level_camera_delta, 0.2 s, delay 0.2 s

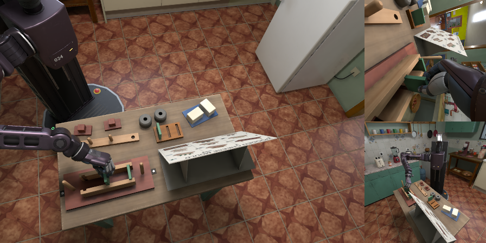R -182 874 229, 16 81 -56, 96 -1 26, 6, tips 12 29 106, 18 47 106, 3 47 106, -8 33 56, -17 33 50. Base. Camera 986, 9 88 46, 99 -11 0

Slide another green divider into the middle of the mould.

R500531500500500501494t500508498i500496499m500496498r500500500l499500500 B500500500
